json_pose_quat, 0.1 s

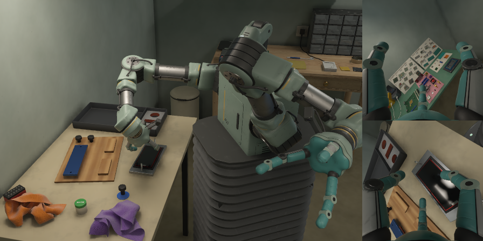R 378 -223 87, -34 -57 -74, 25 71 -66, 83, tips 0 -49 147, 43 25 147, -43 25 147. L 245 602 479, 87 49 -7, 48 -87 -13, 142, tips 0 82 147, 71 -41 147, -71 -41 147. Base. Camera 601 1049 915, -25 -83 -49, -96 29 -2
{"right": {"position": [0.378, -0.223, 0.087], "rotation": [0.122, -0.180, -0.916, 0.337], "gripper": 0.083, "thumb": [0.000, -0.049, 0.147], "index": [0.043, 0.025, 0.147], "middle": [-0.043, 0.025, 0.147]}, "left": {"position": [0.245, 0.602, 0.479], "rotation": [0.213, -0.719, -0.139, -0.647], "gripper": 0.142, "thumb": [0.000, 0.082, 0.147], "index": [0.071, -0.041, 0.147], "middle": [-0.071, -0.041, 0.147]}, "base": [0.000, 0.000, 0.000]}

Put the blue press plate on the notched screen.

{"right": {"position": [0.413, -0.228, 0.109], "rotation": [0.150, 0.003, -0.960, 0.237], "gripper": 0.077, "thumb": [0.000, -0.047, 0.147], "index": [0.040, 0.023, 0.147], "middle": [-0.040, 0.023, 0.147]}, "left": {"rotation": [0.214, -0.718, -0.139, -0.647]}}
